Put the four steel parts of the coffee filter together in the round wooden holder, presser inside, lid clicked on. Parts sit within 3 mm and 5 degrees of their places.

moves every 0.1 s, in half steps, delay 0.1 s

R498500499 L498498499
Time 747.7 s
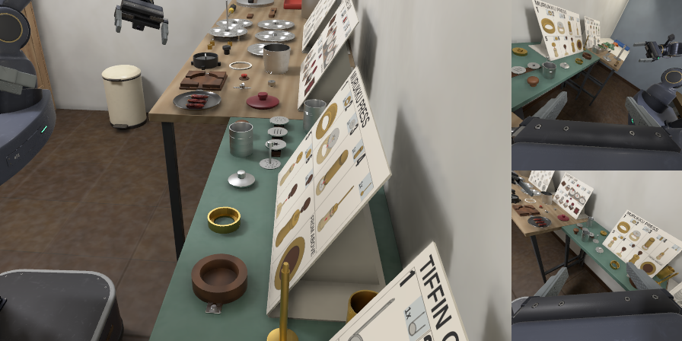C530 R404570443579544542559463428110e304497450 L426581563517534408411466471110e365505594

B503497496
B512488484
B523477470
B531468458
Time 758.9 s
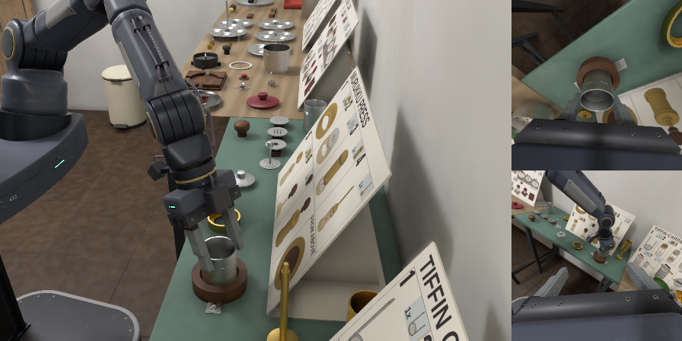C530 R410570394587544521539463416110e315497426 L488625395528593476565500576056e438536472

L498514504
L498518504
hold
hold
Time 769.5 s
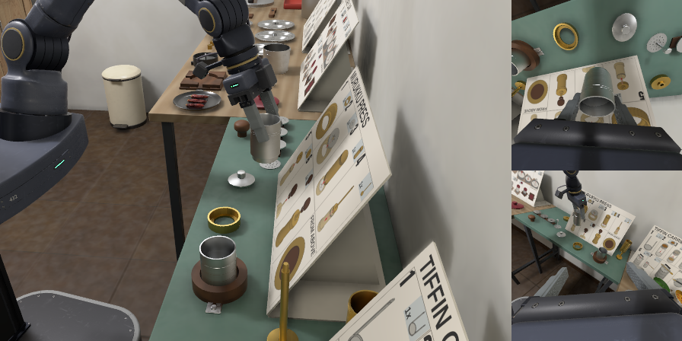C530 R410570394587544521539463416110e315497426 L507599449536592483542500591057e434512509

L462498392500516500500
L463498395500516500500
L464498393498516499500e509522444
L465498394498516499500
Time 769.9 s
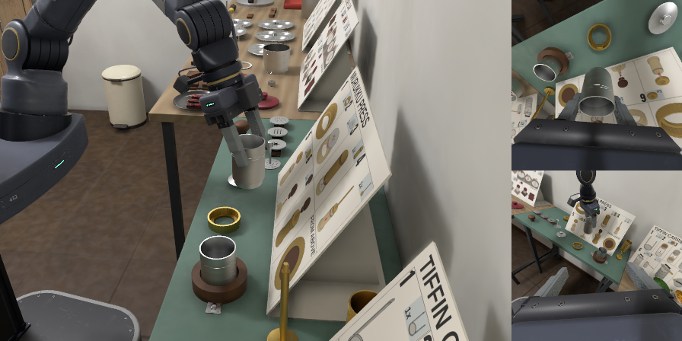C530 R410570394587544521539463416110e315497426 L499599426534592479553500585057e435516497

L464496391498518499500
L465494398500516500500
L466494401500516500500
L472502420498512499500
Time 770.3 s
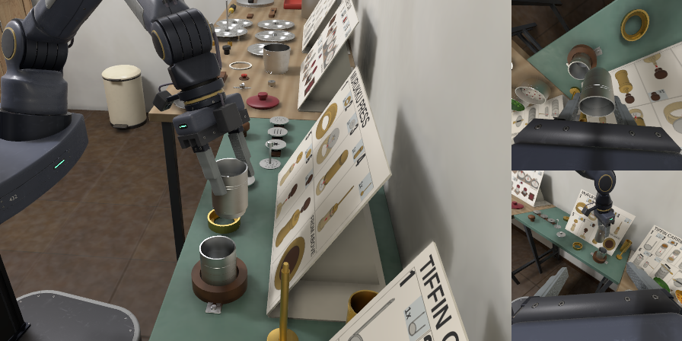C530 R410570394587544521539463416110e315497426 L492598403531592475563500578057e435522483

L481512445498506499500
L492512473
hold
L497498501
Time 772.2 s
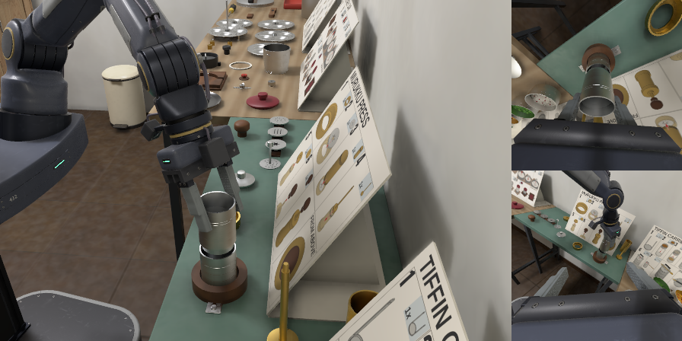C530 R410570394587544521539463416110e315497426 L489606396530592474565500576057e435527476

hold
L499502502
L498506504
L498508504
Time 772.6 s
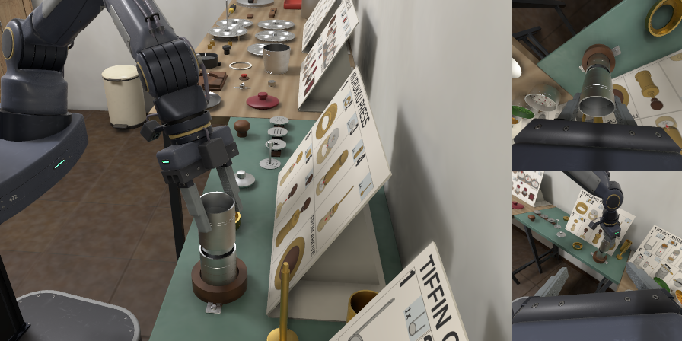C530 R410570394587544521539463416110e315497426 L489607396530592474565500576057e435528476

L499508502
L499510502
L499508502
L499506502
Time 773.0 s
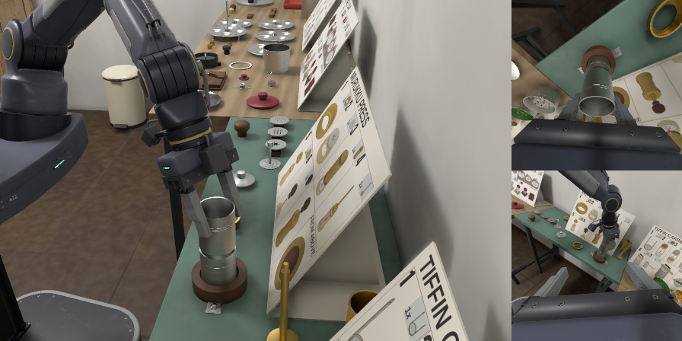C530 R410570394587544521539463416110e315497426 L489609396530592474565500576057e436529476

L499504502
L499502502
L499502502
hold
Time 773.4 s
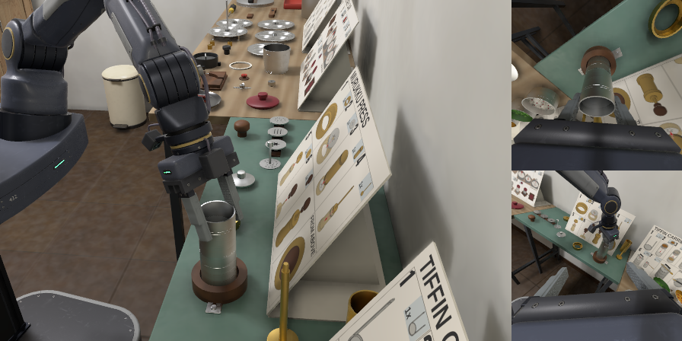C530 R410570394587544521539463416110e315497426 L489610396530592474565500576057e436529475

hold
L499500502500500500523
hold
hold
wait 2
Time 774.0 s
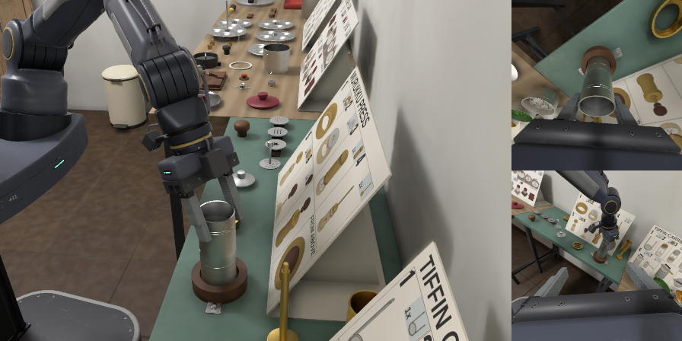C530 R410570394587544521539463416110e315497426 L489611396530592474565500576074e436529475

hold
L498498504
hold
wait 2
L495474504
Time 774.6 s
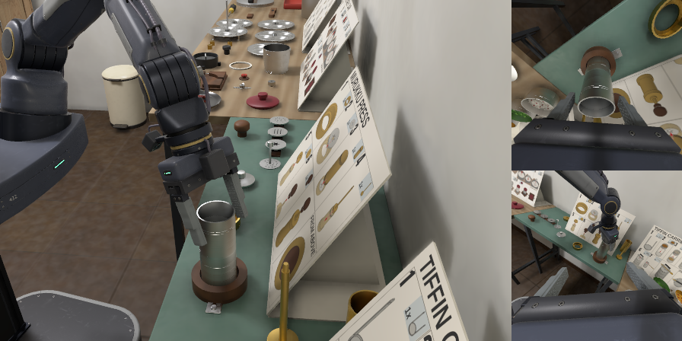C530 R410570394587544521539463416110e315497426 L489611396530592474565500576080e436529475

L493450510
L494436529500498500500
L496438550500496500500
L505454581501490503500e495456565
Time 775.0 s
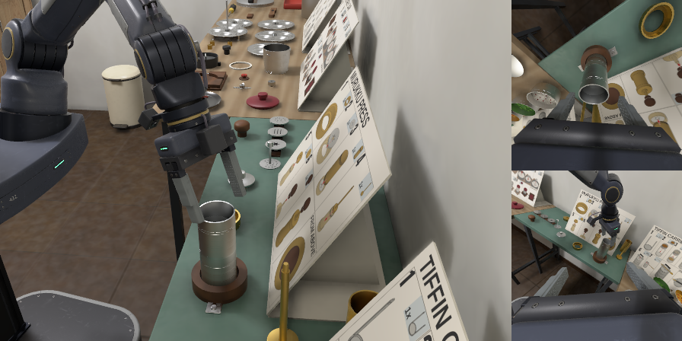C530 R410570394587544521539463416110e315497426 L488599401531592475564500577080e433521482

L511478603501486503464e499460576
L516496612501486503500
L518508613503484504500
L522518613503484504500
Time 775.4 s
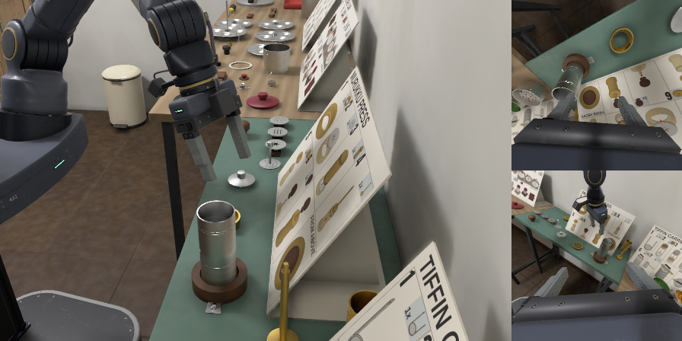C530 R410570394587544521539463416110e315497426 L491597421531592478556500583078e433515494

L523522611501484503500
L520524608501486503500
L521526610503484504500
L522528609503484504500
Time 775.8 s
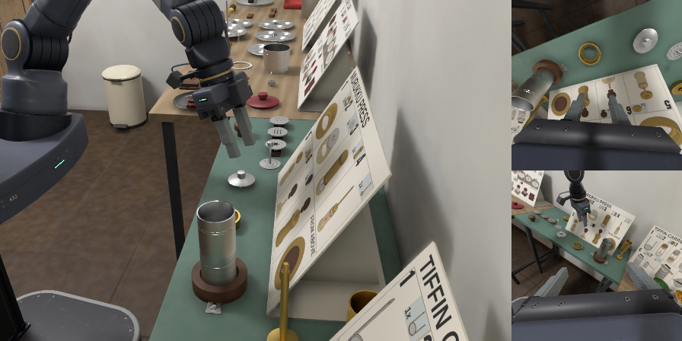C530 R410570394587544521539463416110e315497426 L497603448531593483545501589044e432511509

L522530609501486503500
L522530609502486501500
L521528606502486501500
L521528606501486503500
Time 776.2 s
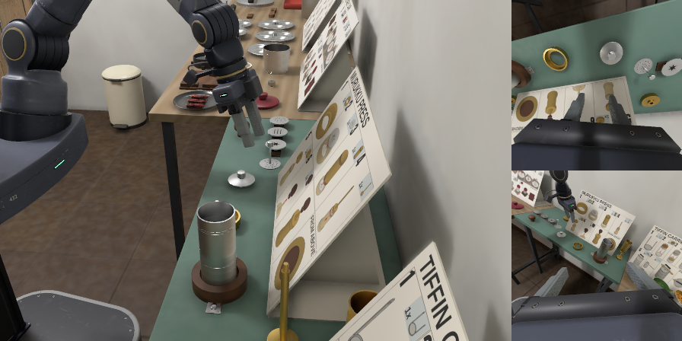C530 R410570394587544521539463416110e315497426 L502609471532594488535500594044e432511519

L524530610503484504500
L522528604503484504500
L520528592501488503500
L515528566500492500500
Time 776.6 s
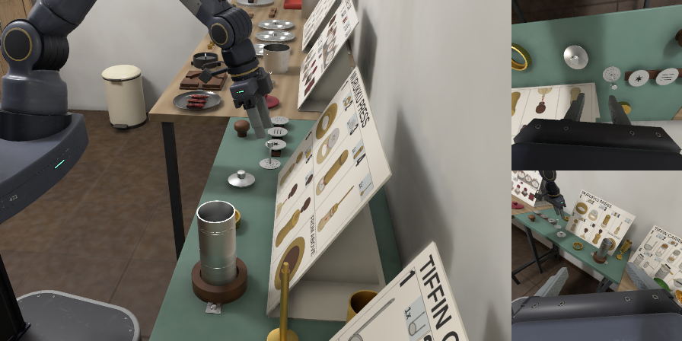C530 R410570394587544521539463416110e315497426 L506615491530595492526500597044e433512525

L509526539
L504514513e511512510
L500504504
hold
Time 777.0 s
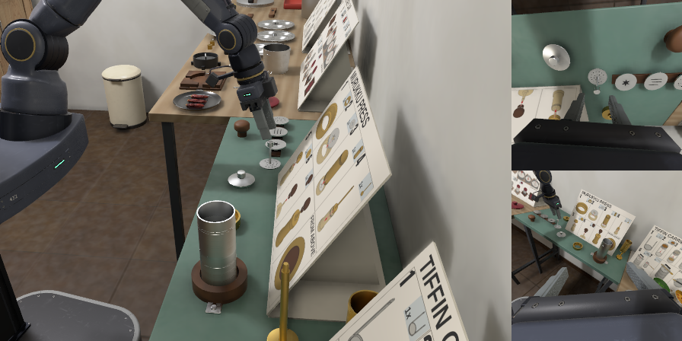C530 R410570394587544521539463416110e315497426 L508620498530595492523500597044e435515530

L498498499
L498500499
L499510497
L497518496502500501500
L499522497
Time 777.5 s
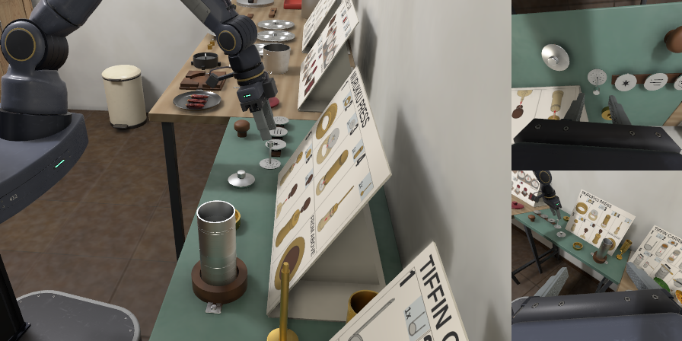C530 R410570394587544521539463416110e315497426 L508622498530595493523500597044e437516529

L503524499
L503520499
L502512501500498500460
L500504500500500500460
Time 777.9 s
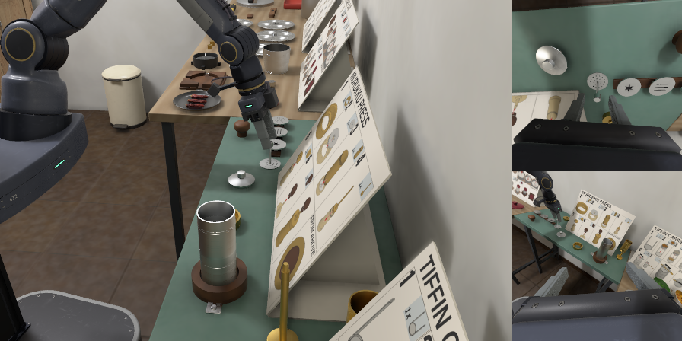C530 R410570394587544521539463416110e315497426 L509626497530595493523500597044e439519528

L498502499500500500460
L498500499
L498498499498500499470
hold
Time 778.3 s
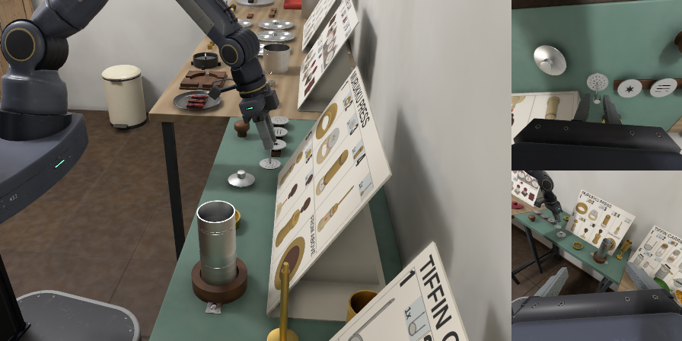C530 R410570394587544521539463416110e315497426 L509627497530595493523500597013e439519528

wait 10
L498500499
hold
L498498499
hold
hold
L496474495
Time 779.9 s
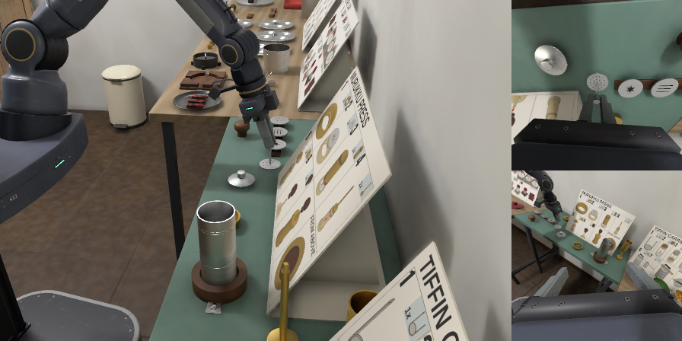C530 R410570394587544521539463416110e315497426 L509627497530595493523500597012e439519528

L494450486500502500500
L491432461500506500500
L485430438502510501500
L480430417500512500500
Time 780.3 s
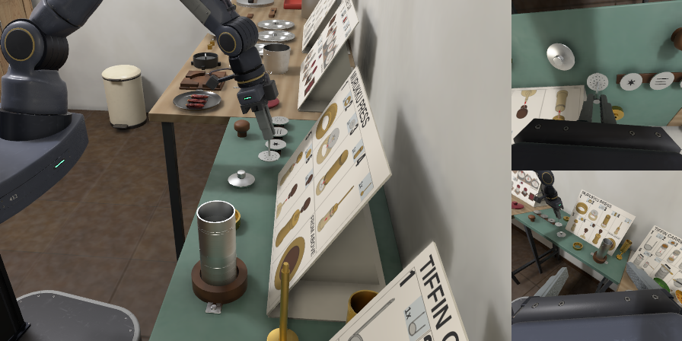C530 R410570394587544521539463416110e315497426 L508617491530595492526500597012e434514526

L478438407500512500500
L478446405500514500500
L476452399500514500500
L476458399500514500500
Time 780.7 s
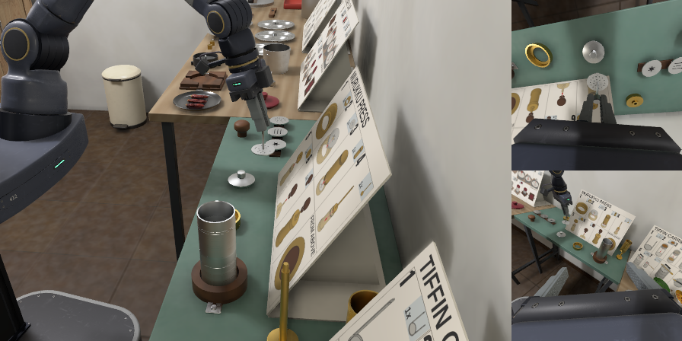C530 R410570394587544521539463416110e315497426 L504604472529595489535500594012e432510519

L474460398500514500500
L475462397500514500500
L475464397498514499500
L474466398498516499500
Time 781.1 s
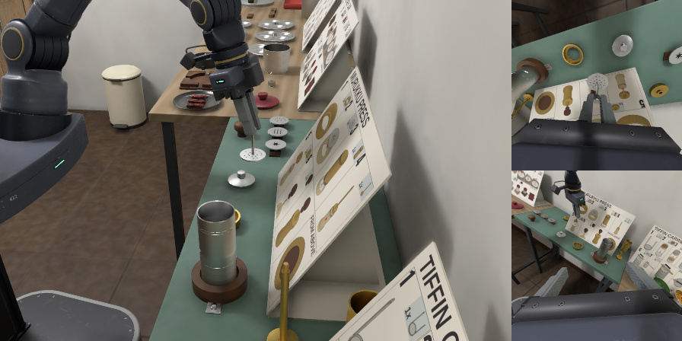C530 R410570394587544521539463416110e315497426 L499596449527595487545500589012e432511508

L474468398498516499500
L475470397500514500500e509520444
L477472398500514500500
L477472398500514500500
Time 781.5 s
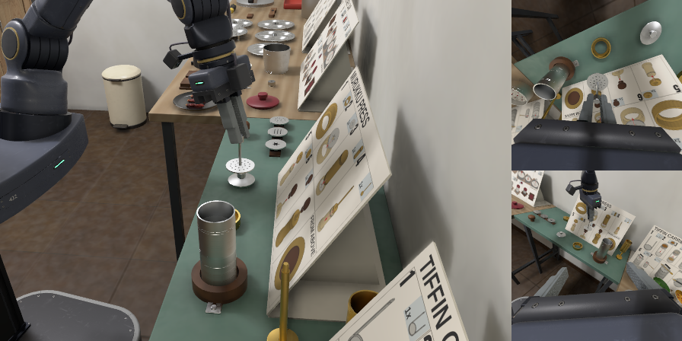C530 R410570394587544521539463416110e315497426 L493589427525595484554500584012e434515496

L473472396498514499500
L474476398498514499500
L478480409498514499500
L484496435501510498500
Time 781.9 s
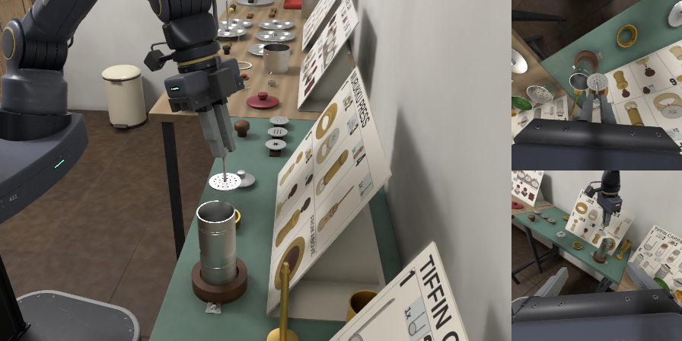C530 R410570394587544521539463416110e315497426 L489584407524595481562500578012e433520484

L489510460
L495510484
hold
hold
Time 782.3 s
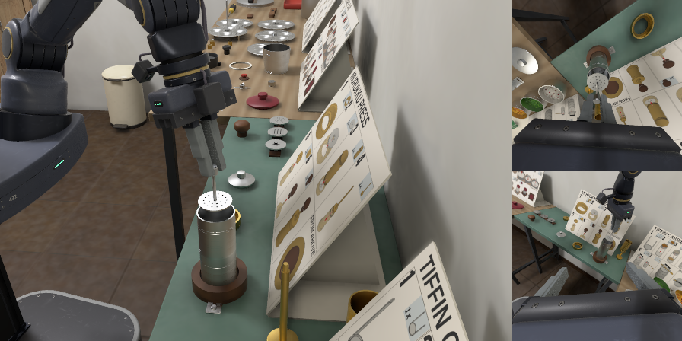C530 R410570394587544521539463416110e315497426 L487585396524595481565499576012e432525475

hold
L499498502
hold
L498504504
L499512506497500501500
L499514506
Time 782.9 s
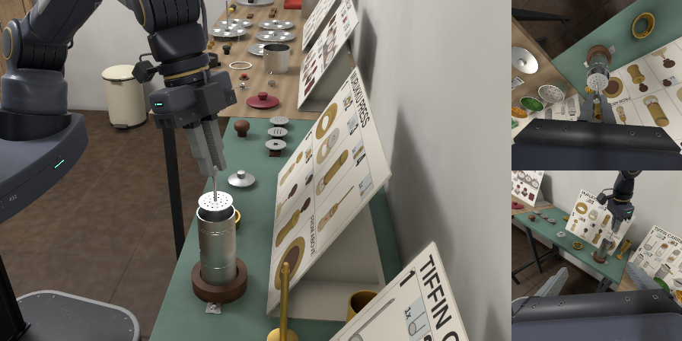C530 R410570394587544521539463416110e315497426 L487586397523595480565500576012e433525476

L497514505
L498510504
hold
hold
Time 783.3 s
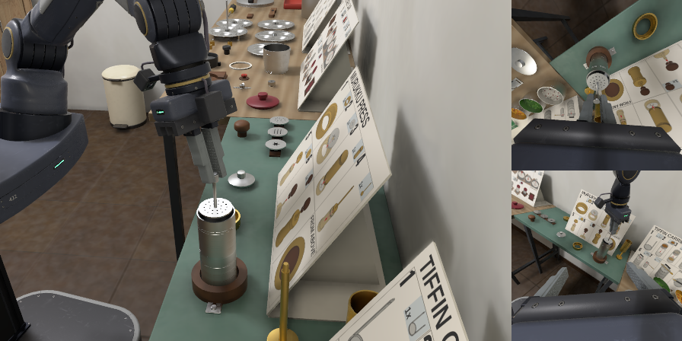C530 R410570394587544521539463416110e315497426 L487589397523595479565501576012e433525476

hold
hold
hold
L498498504
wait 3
L498506504
L498516504
L499526502
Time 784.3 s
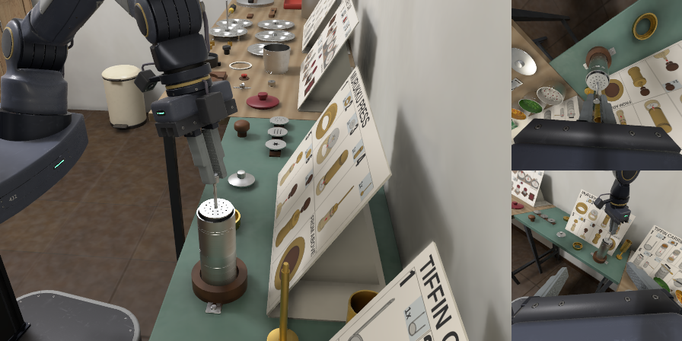C530 R410570394587544521539463416110e315497426 L487590397523595479565501576012e434525477

L499536502
L499546502
L499548502
L498546504
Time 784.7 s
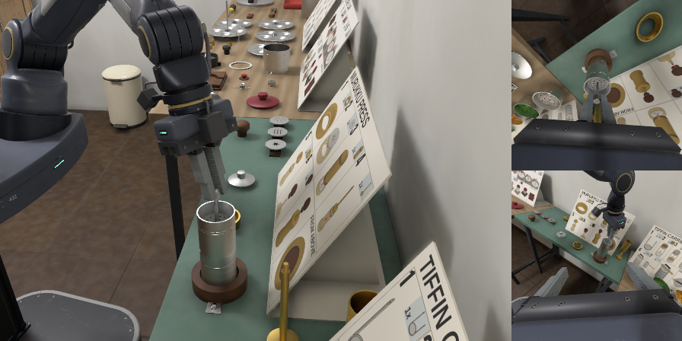C530 R410570394587544521539463416110e315497426 L487599397523595479565500576012e435527476

L498536504
L499524502
L499516502
L498508504
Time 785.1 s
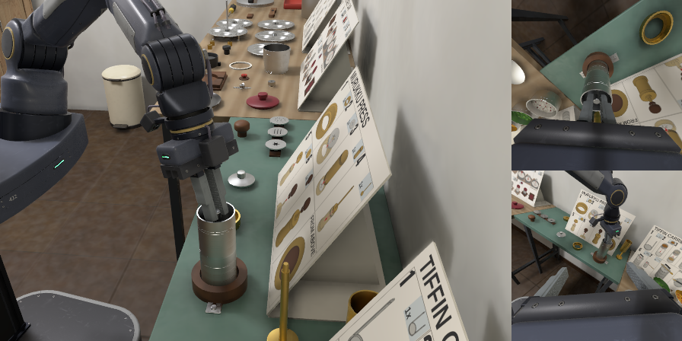C530 R410570394587544521539463416110e315497426 L487606397523595479565501576012e436529475

hold
hold
L499502502502500501510
L499502502502500501508
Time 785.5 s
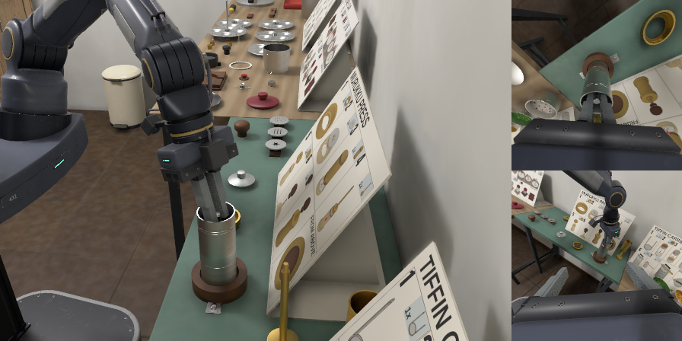C530 R410570394587544521539463416110e315497426 L487607397523595479565501576012e436529475

L496502503500500500500
hold
L499496502
hold
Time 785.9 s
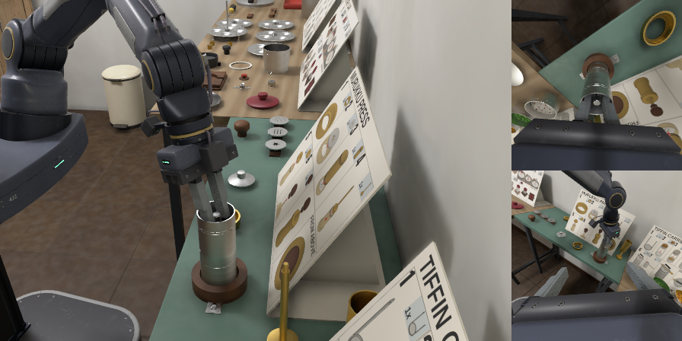C530 R410570394587544521539463416110e315497426 L487607397523595479565500576020e436529475

hold
hold
L499476502
L499454506
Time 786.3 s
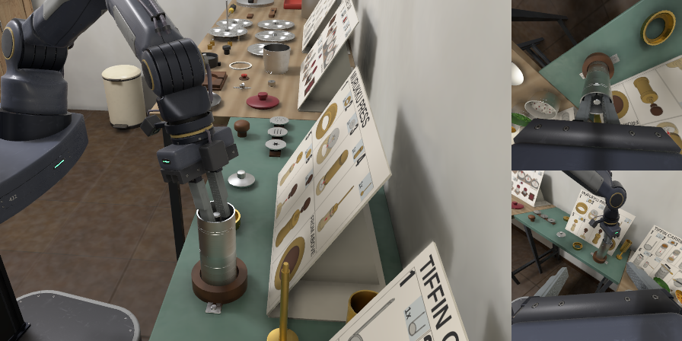C530 R410570394587544521539463416110e315497426 L487607397523595480565500576020e436529475

L499444524500498500500
L498450546500494500500e496464543
L501472575498488499500
L503496598499486497526
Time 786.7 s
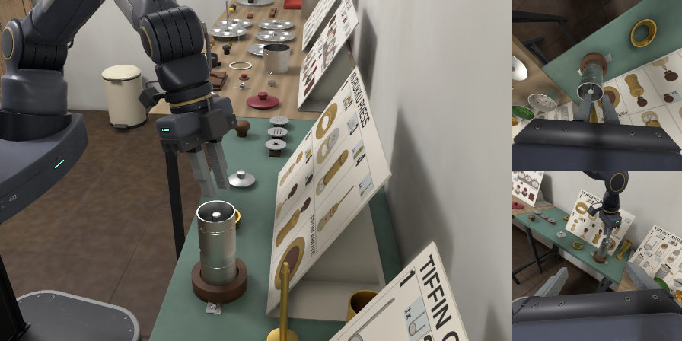C530 R410570394587544521539463416110e315497426 L487596406525595480562501579020e434521484

L503514606499484497500
L503522603498484499500
L504532604500484500500
L505536602501486498500
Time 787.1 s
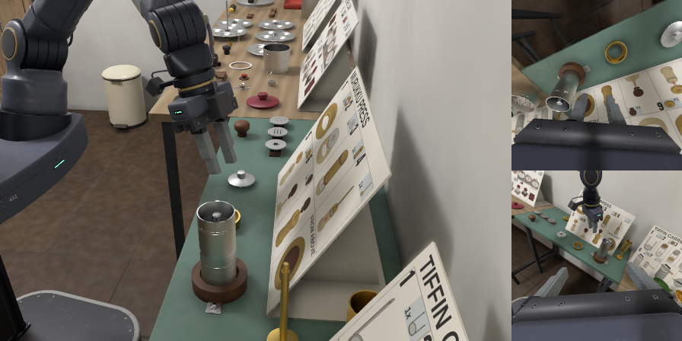C530 R410570394587544521539463416110e315497426 L488601429528594482552500585046e432513498

L504540597501486498500
L504542597498486499500
L504544597498486499500
L504542595501486498500
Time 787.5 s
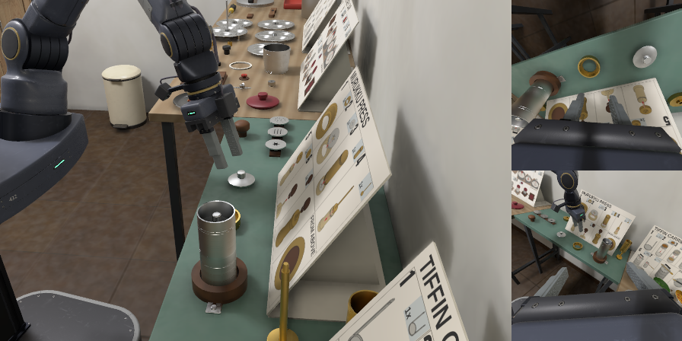C530 R410570394587544521539463416110e315497426 L489609447531594484544501590046e431510506

L504544597501486498500
L504546597499486497500
L504546588498488499500e508506529
L504546579500490500500e513510523
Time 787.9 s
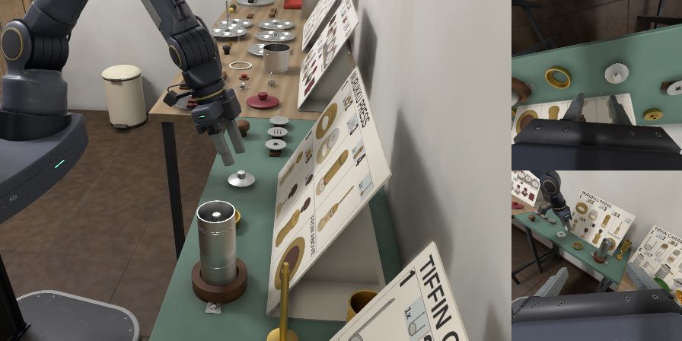C530 R410570394587544521539463416110e315497426 L490619468533593487535500594046e430509512

L504540552500494500500e514512507
L503532529e514512498
L502516510e508508497
L499504502e504504497
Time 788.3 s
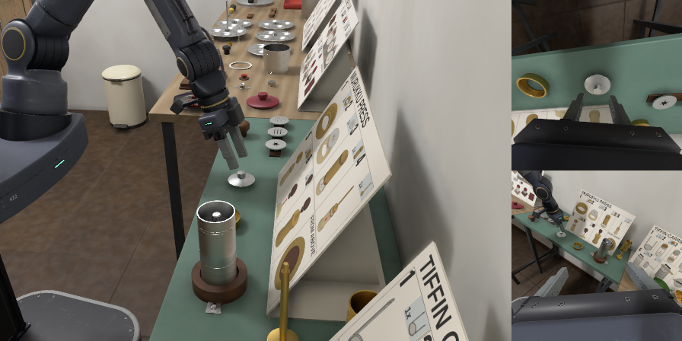C530 R410570394587544521539463416110e315497426 L492628477533594488531501595046e433512515

Le501500498
hold
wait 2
L498498499
hold
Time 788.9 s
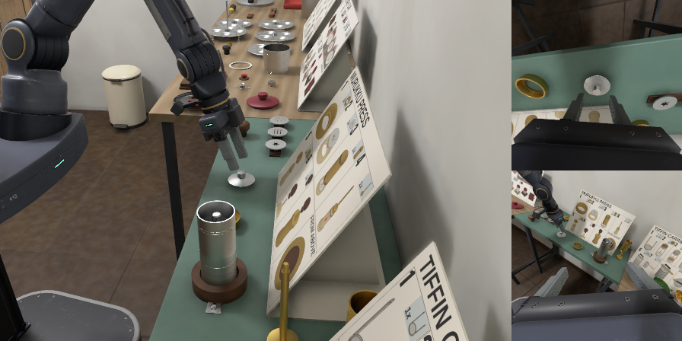C530 R410570394587544521539463416110e315497426 L492628477534593488531500595046e434512515

hold
hold
L500510500501498498500
L503522499
L504528497
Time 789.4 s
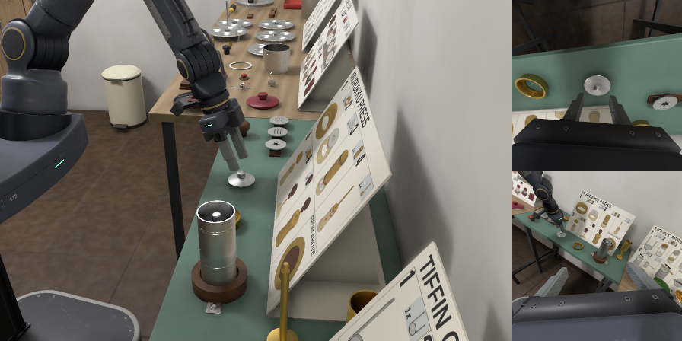C530 R410570394587544521539463416110e315497426 L492629477534593489531500595046e435513512

L505526498
L504522500
L502514501500500500460
L500506500500500500460
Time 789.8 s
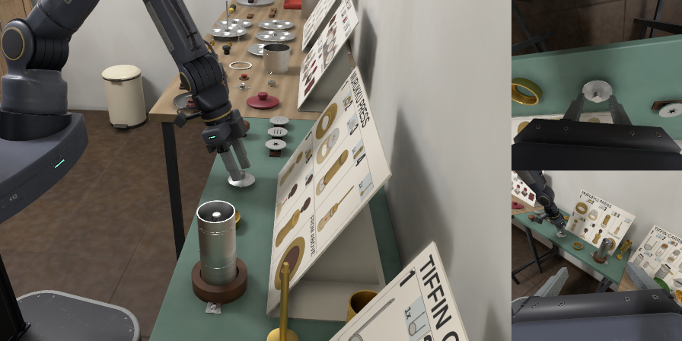C530 R410570394587544521539463416110e315497426 L493635477534593489530500595046e437516509

L500502500500500500460
hold
L497498501500500500460
L497498501500500500471
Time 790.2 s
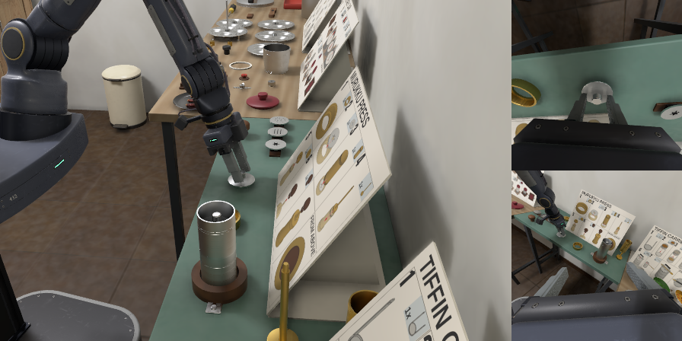C530 R410570394587544521539463416110e315497426 L494636476534593489530500595029e438516509

hold
hold
hold
L496478498
L497454489
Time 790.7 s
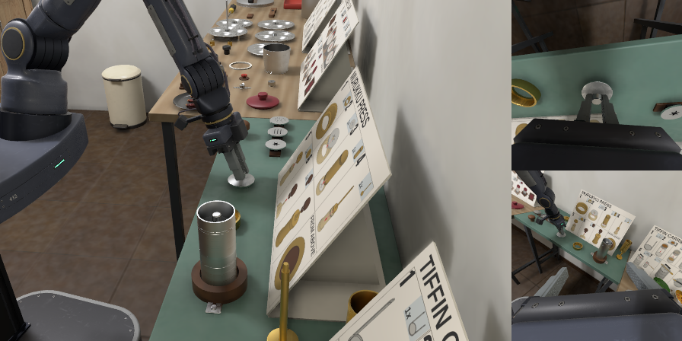C530 R410570394587544521539463416110e315497426 L493635476534594489530500595017e437515510

L496436469500506500500
L495430445500512500500
L494430429500514500500e484486505
L493434419500514500500e488490496
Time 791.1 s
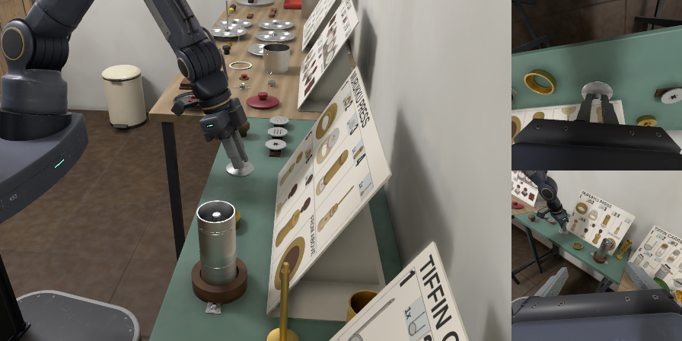C530 R410570394587544521539463416110e315497426 L493624470534593488535500594017e433511512

L492438417500516500500e493494487
L491442414500516500500e497498480
L492446412500516500500
L491448409498518499500
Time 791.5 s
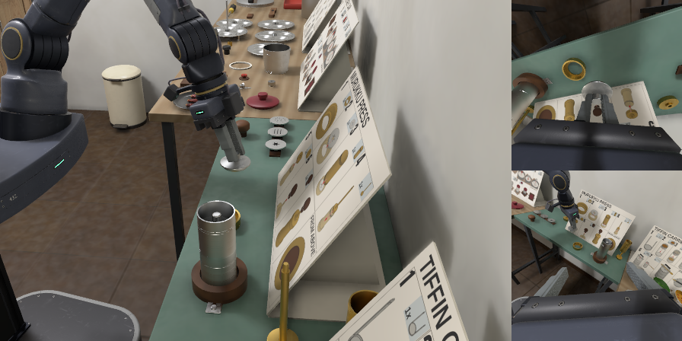C530 R410570394587544521539463416110e315497426 L491609450532594484546499589017e432510508

L492448408498518499500
L490450407500518500500
L491452405500518500500
L491458405498518499500
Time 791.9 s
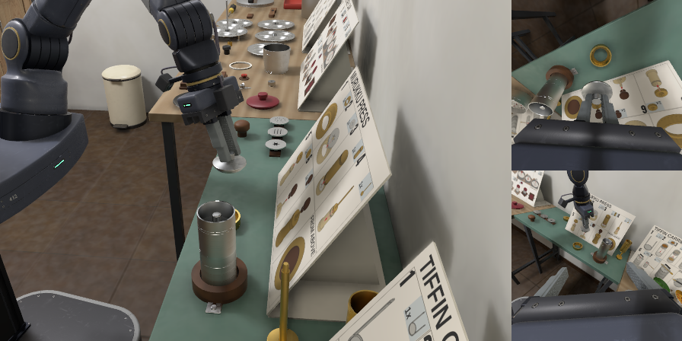C530 R410570394587544521539463416110e315497426 L490598430529594480558500582017e433513500

L490464402498520499500
L492470403501518498500
L492480403500518500500
L491492414498516499500
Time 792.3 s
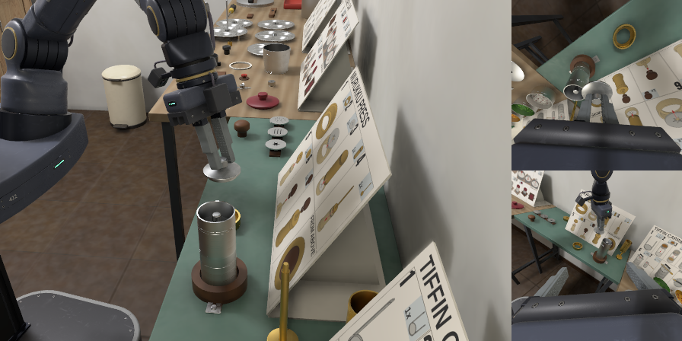C530 R410570394587544521539463416110e315497426 L488592411526594477567499574017e434517490

L495506441498510499500
L498516470
L499512488
hold
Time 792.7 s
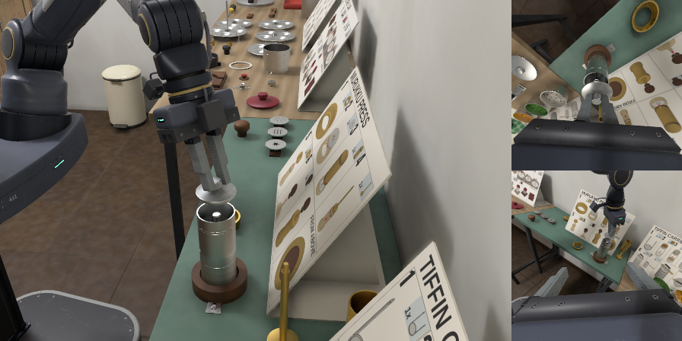C530 R410570394587544521539463416110e315497426 L487593397524594475573500569017e435525479

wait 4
L498498504
hold
hold
hold
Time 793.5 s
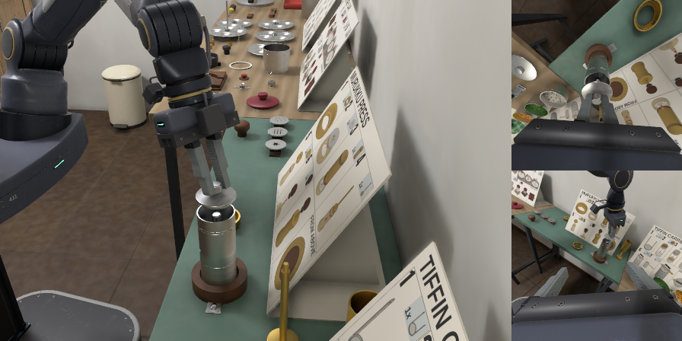C530 R410570394587544521539463416110e315497426 L487593397525593474573500569017e435525479

L498506504
L497514505
L497520505
L496518503
L496518503
